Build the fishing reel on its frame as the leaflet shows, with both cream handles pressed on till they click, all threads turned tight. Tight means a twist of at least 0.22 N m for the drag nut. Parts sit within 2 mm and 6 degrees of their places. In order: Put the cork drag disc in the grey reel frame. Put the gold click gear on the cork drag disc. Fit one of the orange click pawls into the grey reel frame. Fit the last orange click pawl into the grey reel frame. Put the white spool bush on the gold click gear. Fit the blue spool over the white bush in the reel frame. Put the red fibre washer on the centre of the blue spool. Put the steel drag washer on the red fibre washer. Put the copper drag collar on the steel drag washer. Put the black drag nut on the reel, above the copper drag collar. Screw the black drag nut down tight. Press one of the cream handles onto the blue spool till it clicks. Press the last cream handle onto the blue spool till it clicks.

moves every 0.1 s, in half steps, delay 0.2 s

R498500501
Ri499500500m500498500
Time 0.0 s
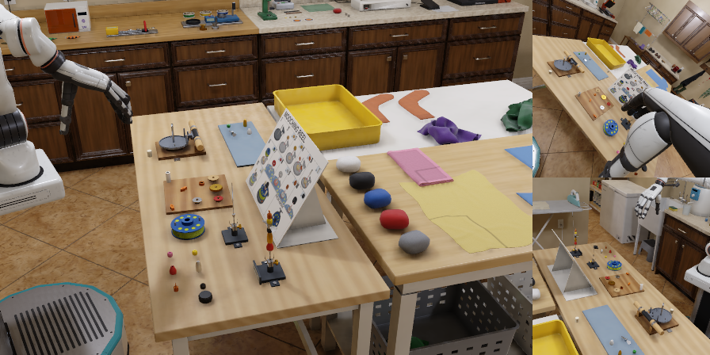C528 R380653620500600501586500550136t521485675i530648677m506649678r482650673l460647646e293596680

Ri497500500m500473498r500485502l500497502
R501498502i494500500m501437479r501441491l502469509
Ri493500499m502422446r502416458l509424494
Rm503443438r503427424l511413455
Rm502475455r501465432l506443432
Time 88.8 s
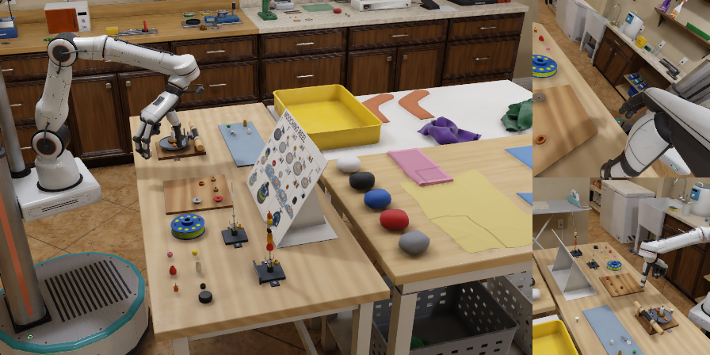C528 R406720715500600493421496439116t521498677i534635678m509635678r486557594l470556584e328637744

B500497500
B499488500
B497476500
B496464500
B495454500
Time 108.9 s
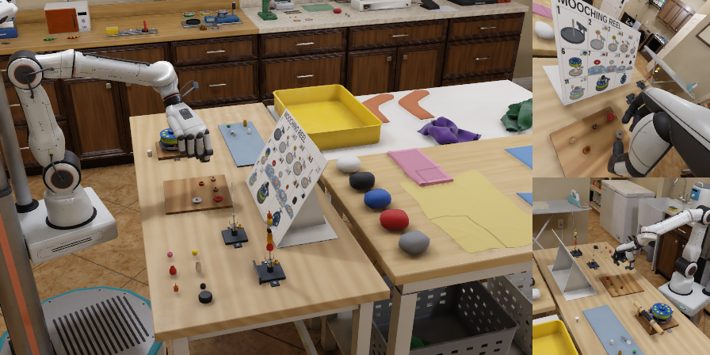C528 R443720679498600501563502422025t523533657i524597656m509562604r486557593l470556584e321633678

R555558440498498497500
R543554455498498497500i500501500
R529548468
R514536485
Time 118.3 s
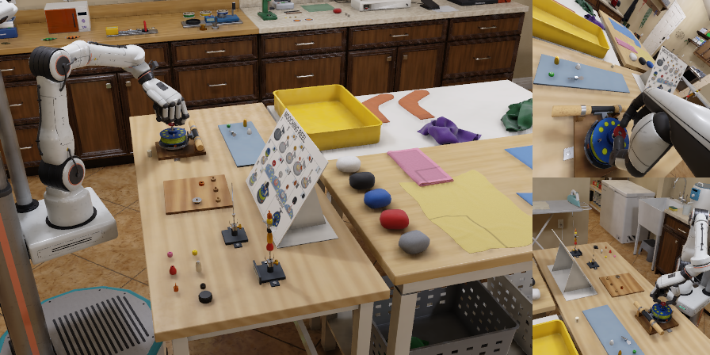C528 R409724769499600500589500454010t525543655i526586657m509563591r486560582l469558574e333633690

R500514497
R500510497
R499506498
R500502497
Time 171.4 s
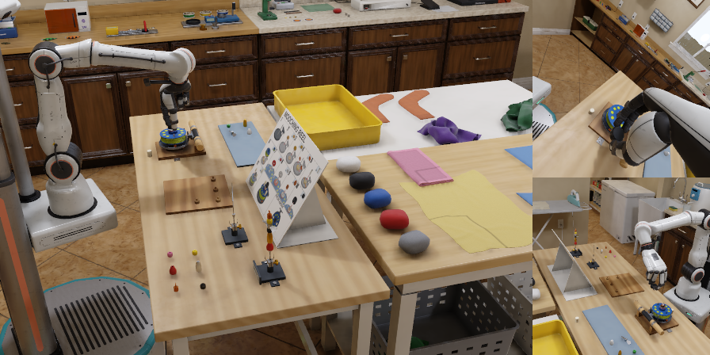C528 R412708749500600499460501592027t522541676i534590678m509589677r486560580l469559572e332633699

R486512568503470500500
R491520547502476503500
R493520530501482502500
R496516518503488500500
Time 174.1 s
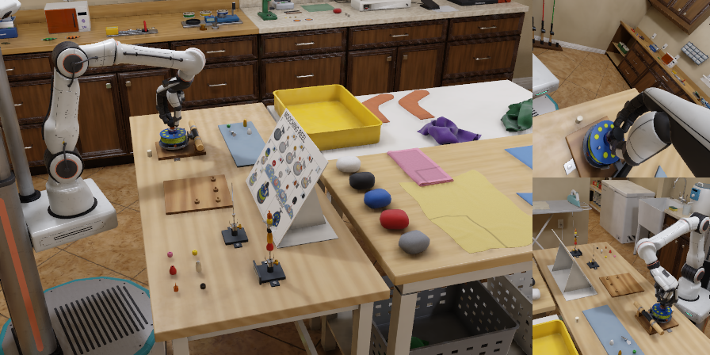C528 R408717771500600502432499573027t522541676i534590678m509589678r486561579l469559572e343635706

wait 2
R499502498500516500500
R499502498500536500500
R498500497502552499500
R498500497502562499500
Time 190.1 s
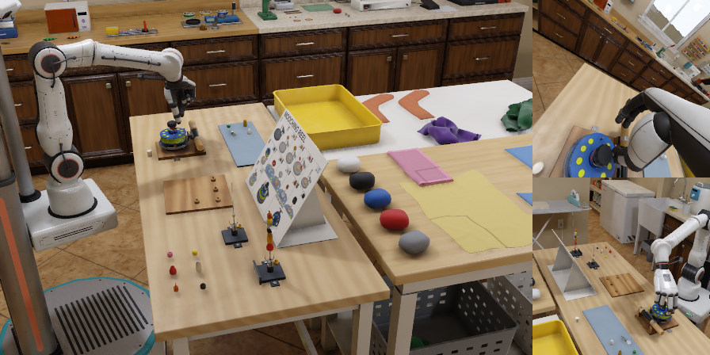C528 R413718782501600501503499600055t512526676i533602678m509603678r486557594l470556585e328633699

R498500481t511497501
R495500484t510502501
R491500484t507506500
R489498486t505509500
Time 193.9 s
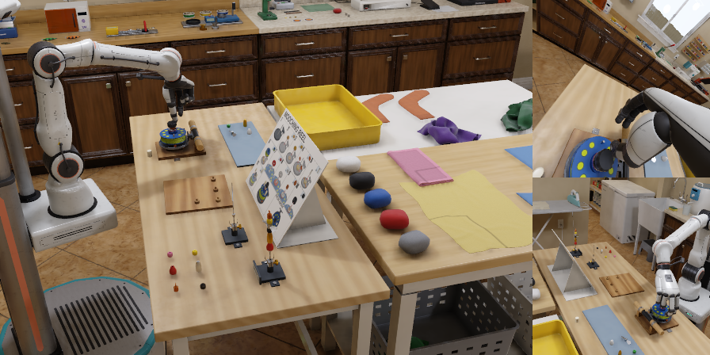C528 R411718783501600501504499600041t519541675i533602678m509603678r486557594l470556585e328633699

R504506472t500471502
R497502480t506486500
R497498482t505503500
R495498484t504515500
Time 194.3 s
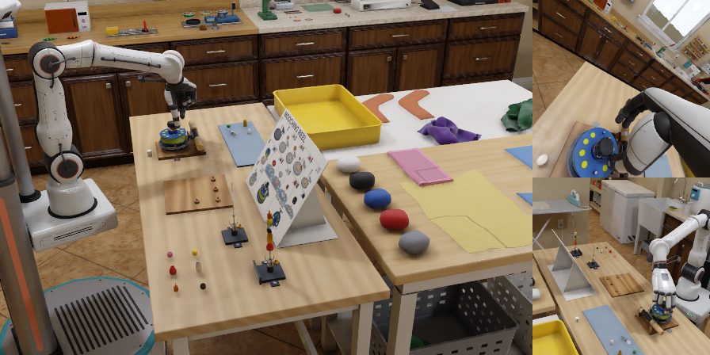C528 R413719779501600501504499600069t517512677i533602678m509603678r486557594l470556585e327633698

R492498486t503518500
R489498488
R486500491t503511499
R482500493t504509499
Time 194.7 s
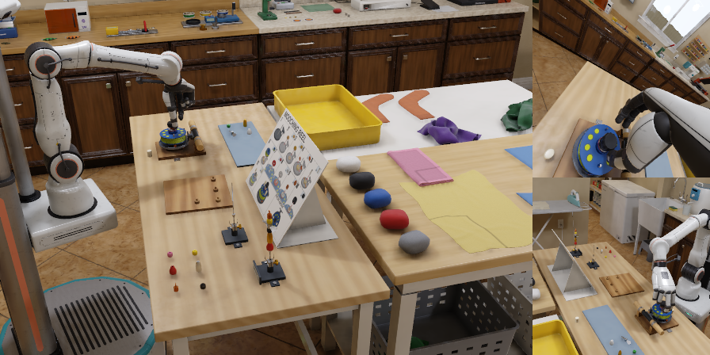C528 R411719776501600501504499600057t518524677i533602678m509603678r486557594l470556585e324633697

R484498495t506509499
R486498491t508509499
R491500484t509510499
R495500481t507510499
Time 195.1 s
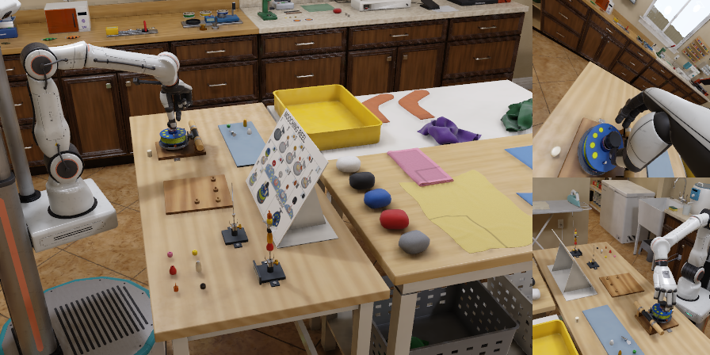C528 R409719774501600501503499600053t519528677i533602678m509603678r486557594l470556585e322633696

R500500480
R500498487t502503500
Rt498497501
R499500498t497494501
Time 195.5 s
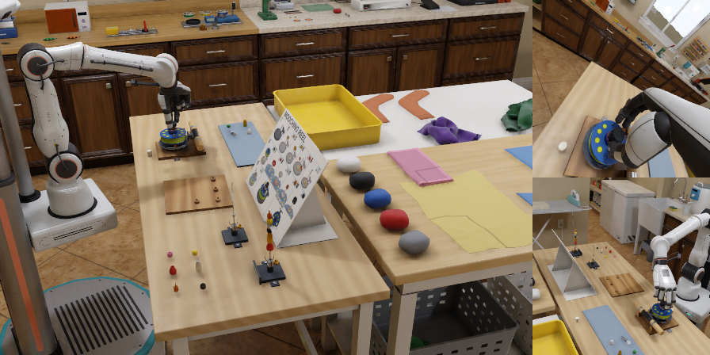C528 R408719770501600501504499600044t525537676i533602678m509603678r486557594l470556585e320633695

Rt496494501
hold
hold
Rt500506500i500495500m500494500
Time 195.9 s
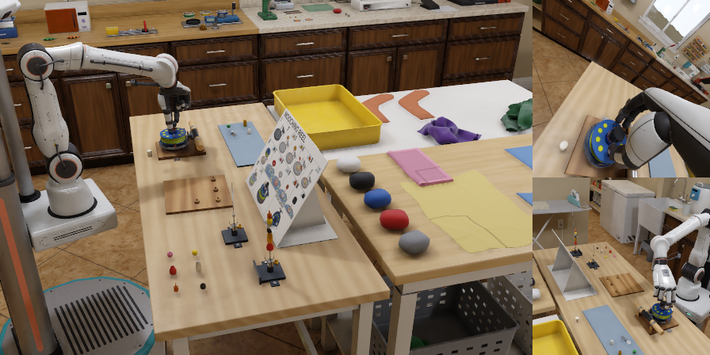C528 R408719770501600501504499600050t521531677i533602678m509603678r486557594l470556585e320633695

hold
Rt500506500i500495500m500494500
Rt500505500i500495500m500494500
Rt500505500i500495500m500494500
Rt500505500i500495500m500494500
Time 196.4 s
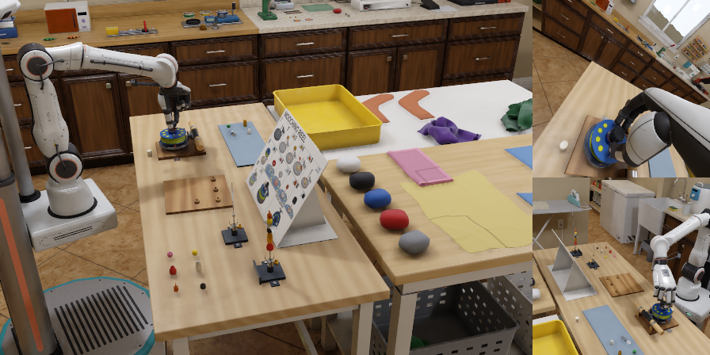C528 R408719770501600501504499600038t522537677i533597678m509596678r486557594l470556585e320633695

Rt500505500i500495500m500494500
Rt499500499i500495500m500498499
Rt500508498i500497499m500496498l500500499
Rt502524493i499490497m500489495r500501497l500500497
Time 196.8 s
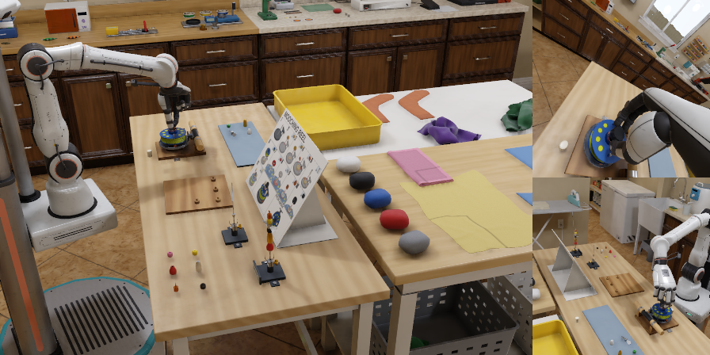C528 R408719770501600501504499600029t522540677i534591679m509590679r486557594l470556585e320633695

Rt504538486i498484494m499482492r500500496l501500496
Rt504536487r500500496l501501496
R500498500500510500500t504536486i497483494m499482492r499500496l501501496
R500498500500528500500t504539485i496481494m499480492r499500496l501501496
R500498500500544500500t505541484m499479491r500500496
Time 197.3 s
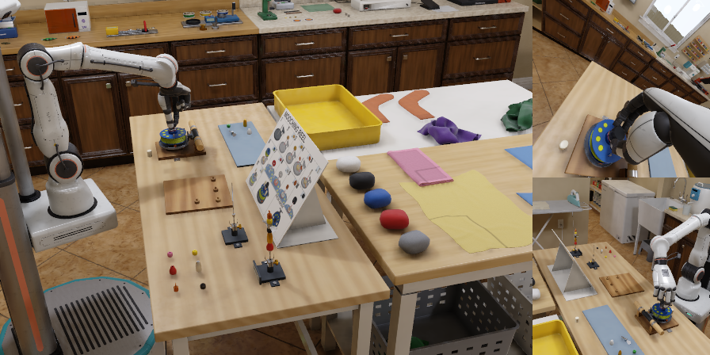C528 R408719770501600501504499600025t522544676i534590678m508589678r486557590l470556580e319633695

R500498500500552497500r500501496l500501497
R502498499500556497500r500501496l500501497
R500498497500554497500
R500498497499550498500t508541484r500501497l500501497
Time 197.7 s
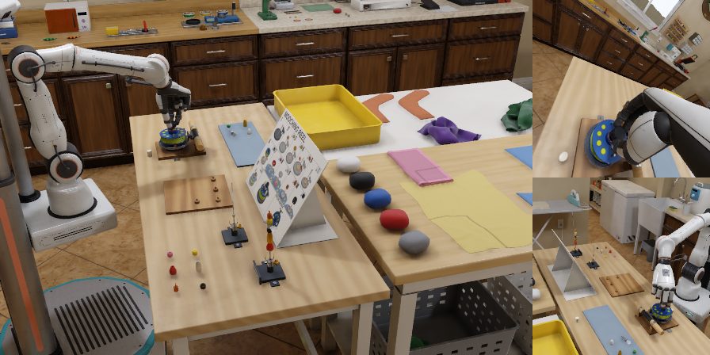C528 R408719770501600500536500593024t519544676i534589678m508590678r486558585l470557576e310634689

R500498497499546498500
R500498497499546498500i497481493r500502498l500501498
R500498497500544500500
R502498496500544500500t510541483r499502498
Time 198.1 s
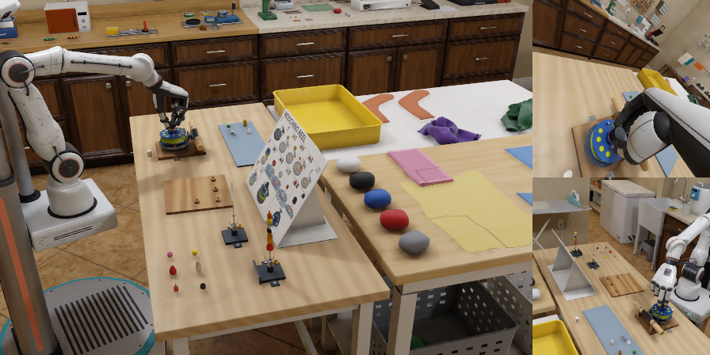C528 R408719770501600499567500574024t518544676i534589678m508590678r486559581l469559573e306636683

R502498496499546498500
R500498497499550498500t513540484
R500498500500552500500
R500498500498554501500t516540484i495479493
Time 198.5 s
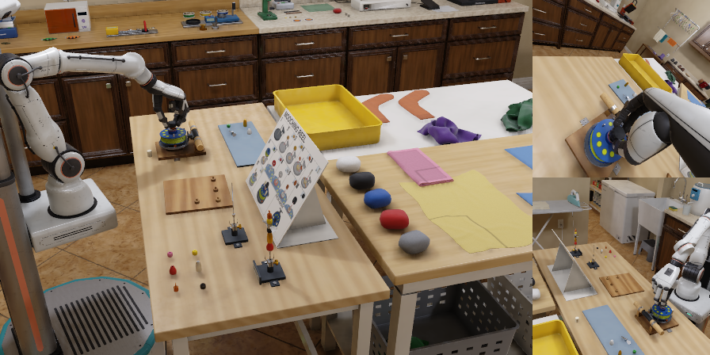C528 R408719770501600499587500549023t515545676i535590678m508588678r486560580l469559572e307636680

R500498500498562501500
R498498501498570501500t518540484
R498496504498562501500t519540484i496478492m500485493
R499496506497548500500
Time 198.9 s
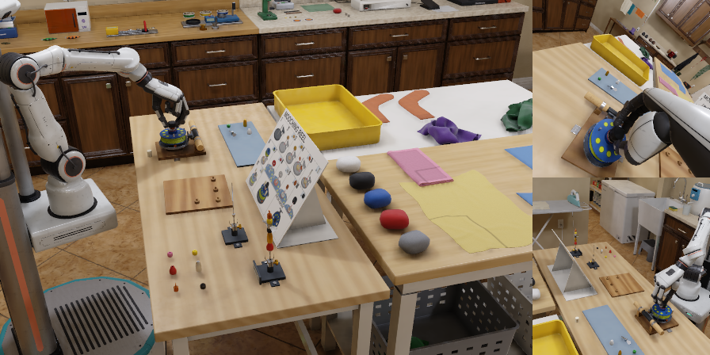C528 R408719769501600499600499508020t514546675i534591678m508584676r486560580l469559572e314634683

R499496506498528501500t521539484i496477492m500488495
R500496507t522539484i495476491m500490495
hold
Rt512536485i496480493m500490494
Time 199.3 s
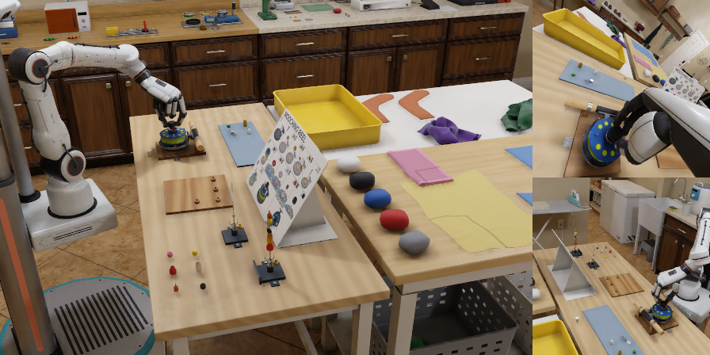C528 R408719768501600498598499480016t513548675i535590678m508580675r486560580l469559572e318633687

hold
R500496510
Rt511529490i498484495m500491496
Rt505511497i499494498m500496498
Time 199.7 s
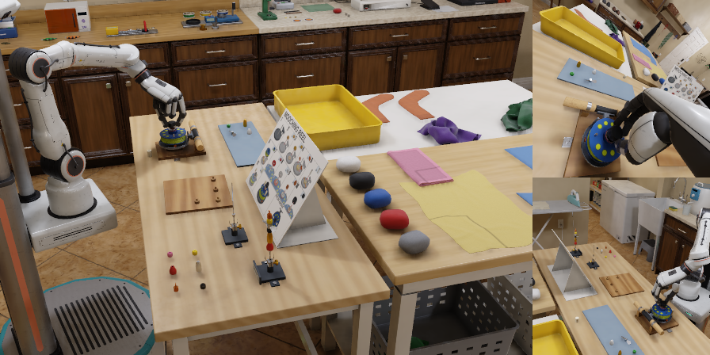C528 R408719768501600497598499479015t511549674i534591678m508580674r486560580l469559572e319633688

Rt500499500i500501500m500501500
Rt501499500
Rt501498500i500502500m500501500
Rt502499500i500502500m500501500
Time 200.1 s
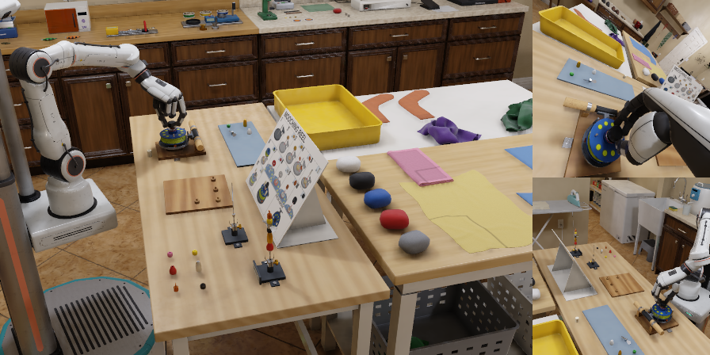C528 R408719769501600498598499479020t510546675i534592678m507582675r486560580l469559572e319633688

Rt503495500i500505500m500505500r500499501l500499501
Rt508488501i500509500m501514501r500500505l501498505
Rt511487502i500507500m502517502r500498505l500498504
Rt510490502i500502500m502515502r500498510l501498508
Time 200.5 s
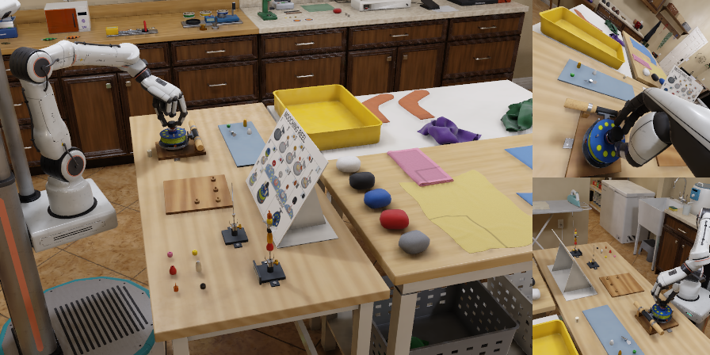C528 R408719770501600498598499479032t513540675i534597678m507589676r486560581l469558574e319633688

Rt504498501m501504501l500499505
R500500500t501502500r500499506l501500505
R501500502503500500500t500505500i500498500m500499500r500500504l501499504
R501500502t500506500i500495500m500496500
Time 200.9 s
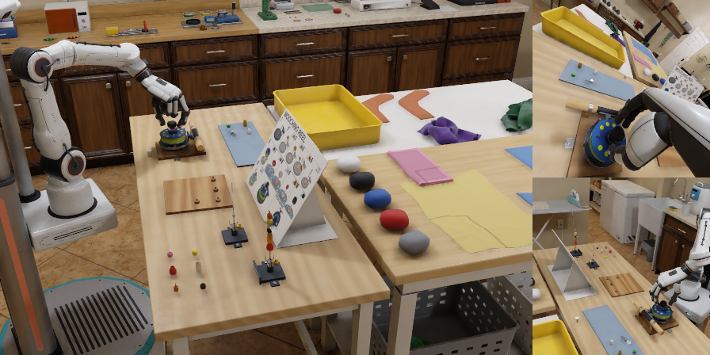C528 R408719770500600498598499479047t522532677i534600678m509601678r486557591l469556581e319633689

R500500500501500502500i500495500m500496500r500500502
Rt499504500i500494500
R500498497t500504500i500494500m500496500
Rt500504500i500494500m500496500
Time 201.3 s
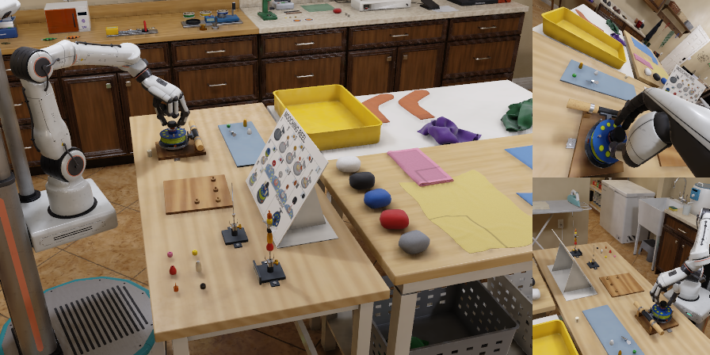C528 R408719771499600499598500479036t522538677i534594678m509597677r486557594l470555584e319633689

Rt500504500i500494500m500496500
Rt500499500i500499500m500496501
Rt500499500m500496501
Rm500495500
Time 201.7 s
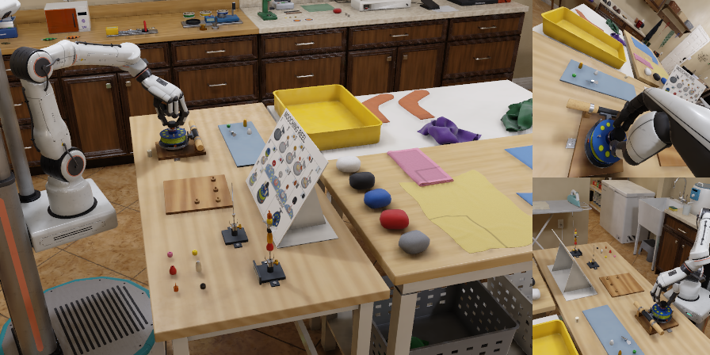C528 R408719770500600499598500479029t521540677i534590679m509592678r486557594l470555584e319633689

Rt500508498i499495498m500497498
Rt502523493i498487496m500491495r500500497l500501498
Rt504537487i497480494m499484492r500500496l501501496
Rt504539485i497479493m499482492r500500496
Rt503531490i497483495m499486494r500500496l501501496
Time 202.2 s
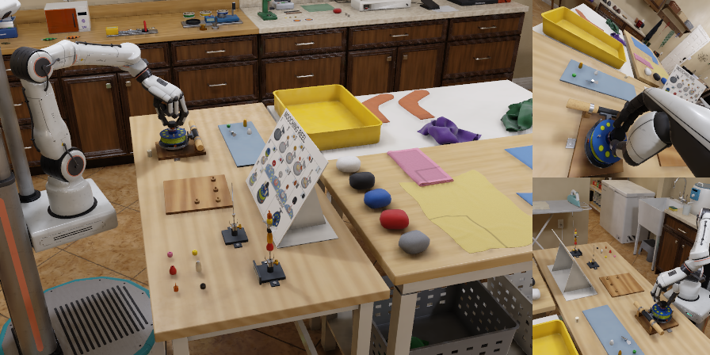C528 R408719770499600499598500479025t521542676i534588678m509590677r486557591l470556582e319633689

R499498498500512500500t503528491i497485495m499487495r500500496l501501497
R499498498500526500500r500501496l501501497
R502498499500540500500t504532489i496483494m499485494r500501496l500501497
R500498497500550500500t507536487i496481494m500482493r500501496l500501497
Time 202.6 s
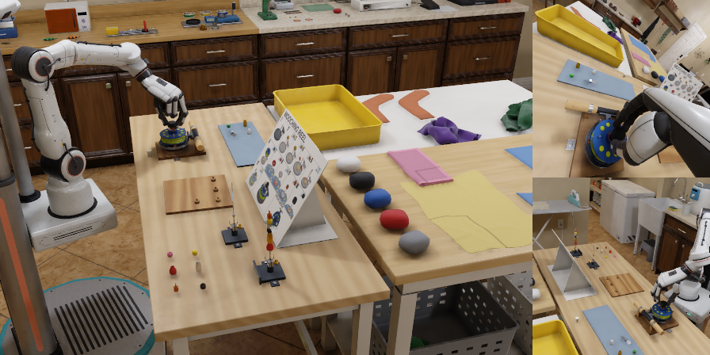C528 R408719770500600499596500471025t519543676i535588678m508590678r486557587l470557578e321633691

R499500496500546500500t509540484i496480492m500480491r500501496l500501497
R499500496498534501500t512540485i496481493r500501496l500501497
R498498494500520503500t514540485m498478490
Rr499502498l500501498
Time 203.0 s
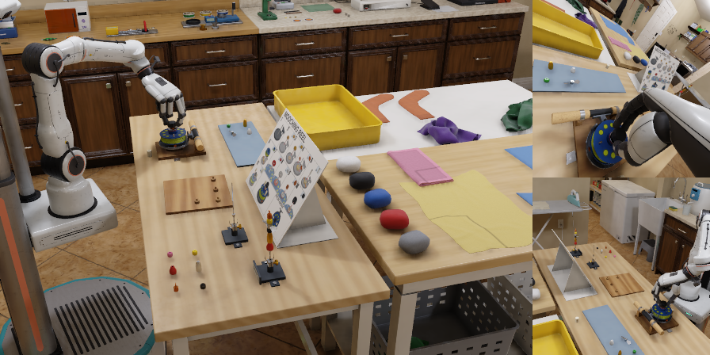C528 R409719771501600499583499444024t514543676i535585677m510592678r486559582l470558574e326633699

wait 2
Rt506523493i497491497m500487495
Rt500502500i500499500m500499500r500499500
Rt500499500i500501500m500501500l500500501
Rt500499500i500501500m500501500
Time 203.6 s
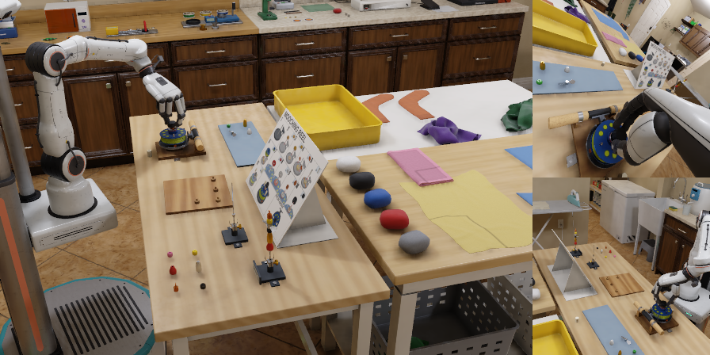C528 R409719771500600500581500441025t518543676i535585678m509593678r486560580l469559572e327633700

Rt500499499i499501499m500502499
Rt499498499i499501499m500503500
Rt500493500i499509499m500508500r500499503l501498503
Rt502491500i499512500m500506500r500498509l500499504
